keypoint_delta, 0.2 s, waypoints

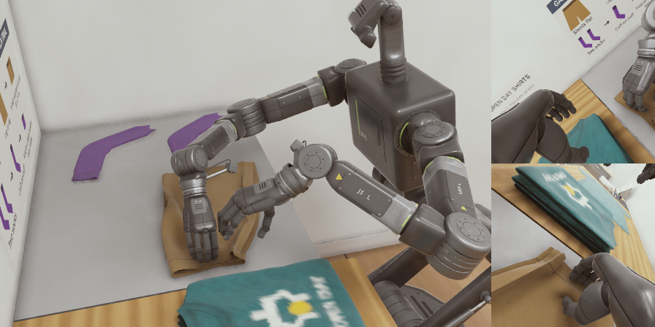R -137 928 1192, 0 100 -2, 22 -2 -97, 34, tips 16 30 122, 21 78 125, 4 81 124, -13 81 122, -27 82 109. L -42 754 1026, -26 97 -2, 96 26 8, 59, tips 15 -10 124, 21 -84 126, 4 -84 125, -13 -84 122, -28 -86 109. Base. Camera 1746, -3 50 87, 100 5 0

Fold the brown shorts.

R499505502508500471493502537t502519494i500484497m500489499r500492500l500493500 L500500500504501500495499500t500500500i500500500m500500500r500499500l500500500 B500500500
